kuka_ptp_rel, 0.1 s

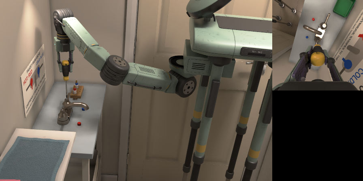R joints -41 108 73 80 74 109 18, 768 -16 242, 0 0 -100, 89 46 0, 31. Torso joints 617. Camera 331 1394 954, 6 -87 -49, -99 -10 6

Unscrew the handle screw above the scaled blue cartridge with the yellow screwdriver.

PTP_REL {A1 0.34, A2 -0.58, A3 -0.56, A4 -0.28, A5 0.47, A6 0.71, A7 11.82}
GRIP(21.4)
